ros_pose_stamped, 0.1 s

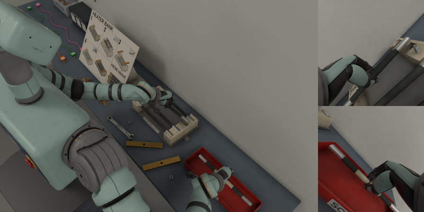R 369 -418 55, 25 -4 -97, 96 -14 26, 9, tips 13 29 104, 17 49 105, 3 50 105. L 490 -30 70, 14 -2 -99, -98 15 -14, 7, tips 13 -30 104, 17 -50 105, 3 -49 105. Base. Camera -108 -540 1011, 46 44 -77, 68 -74 -1
right_pose: {position: {x: 0.3694, y: -0.4175, z: 0.0546}, orientation: {x: 0.750, y: 0.648, z: 0.084, w: 0.099}}
right_gripper: {position: 0.0086}
right_thumb: {thumb_x: 0.0127, thumb_y: 0.0287, thumb_z: 0.1038}
right_index: {index_x: 0.0171, index_y: 0.0495, index_z: 0.1055}
right_middle: {middle_x: 0.0034, middle_y: 0.0503, middle_z: 0.1052}
left_pose: {position: {x: 0.4904, y: -0.0303, z: 0.0699}, orientation: {x: -0.651, y: 0.756, z: -0.053, w: 0.046}}
left_gripper: {position: 0.0074}
left_thumb: {thumb_x: 0.0131, thumb_y: -0.0295, thumb_z: 0.1041}
left_index: {index_x: 0.0172, index_y: -0.0498, index_z: 0.1052}
left_middle: {middle_x: 0.0033, middle_y: -0.0493, middle_z: 0.1051}
base: {forward: 0.0000, left: 0.0000, turn_left: 0.000}

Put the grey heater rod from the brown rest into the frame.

right_pose: {position: {x: 0.3693, y: -0.4175, z: 0.0418}, orientation: {x: 0.750, y: 0.648, z: 0.085, w: 0.099}}
right_gripper: {position: 0.0000}
right_thumb: {thumb_x: 0.0140, thumb_y: 0.0446, thumb_z: 0.0978}
right_index: {index_x: 0.0169, index_y: 0.0361, index_z: 0.1004}
right_middle: {middle_x: 0.0034, middle_y: 0.0453, middle_z: 0.1024}
left_pose: {position: {x: 0.4904, y: -0.0303, z: 0.0674}, orientation: {x: -0.641, y: 0.764, z: -0.053, w: 0.045}}
left_gripper: {position: 0.0000}
left_thumb: {thumb_x: 0.0132, thumb_y: -0.0474, thumb_z: 0.0972}
left_index: {index_x: 0.0174, index_y: -0.0377, index_z: 0.1003}
left_middle: {middle_x: 0.0037, middle_y: -0.0425, middle_z: 0.1020}
base: {forward: 0.0000, left: 0.0001, turn_left: 0.000}
